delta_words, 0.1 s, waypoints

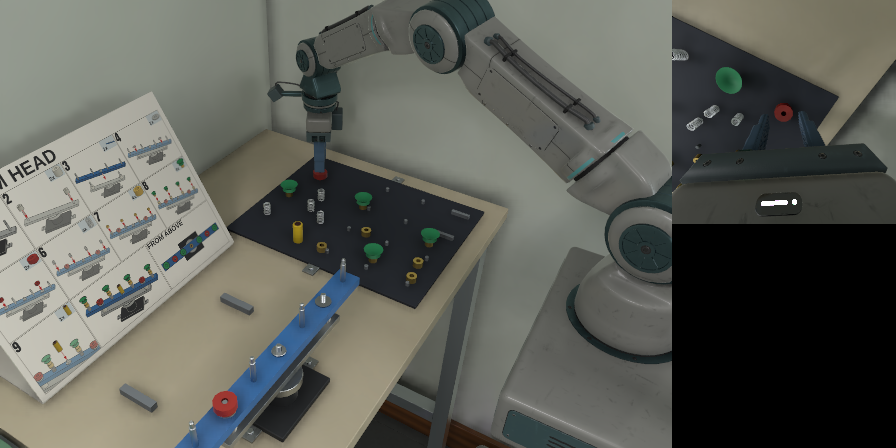R -19 693 1133, 1 100 0, 3 0 100, 42. Base. Camera 738, 1 60 80, 100 -2 0

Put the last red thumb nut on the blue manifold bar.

R down 24 tipaway 0 B500500500
